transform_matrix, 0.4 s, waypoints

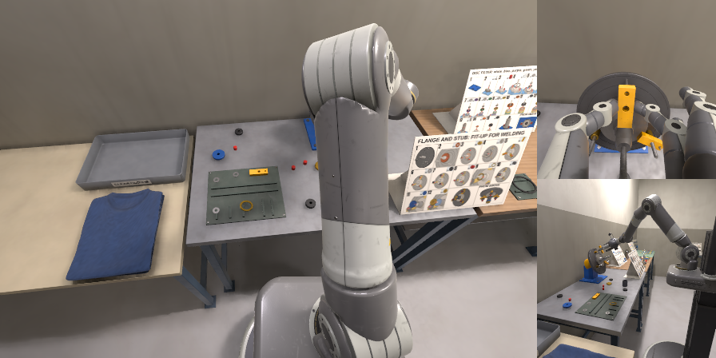R 802 -154 1182, 90 8 -43, 9 -100 2, 20, tips 0 -24 175, 30 95 176, 0 19 177, -30 94 176. Base. Head 0 54. Camera 14 156 1695, 59 0 -81, 0 -100 0
matrix: 0.430 0.092 0.898 0.802 0.055 -0.996 0.076 -0.154 0.901 0.017 -0.433 1.182; gripper: 0.020; thumb: 0.000 -0.024 0.175; index: 0.030 0.095 0.176; middle: 0.000 0.019 0.177; ring: -0.030 0.094 0.176
base: 0.000 0.000 0.000
head: -0.001 0.940

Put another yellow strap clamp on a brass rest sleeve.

matrix: 0.430 0.092 0.898 0.811 0.055 -0.996 0.076 -0.154 0.901 0.017 -0.433 1.178; gripper: 0.005; thumb: 0.000 -0.005 0.168; middle: 0.000 -0.008 0.165
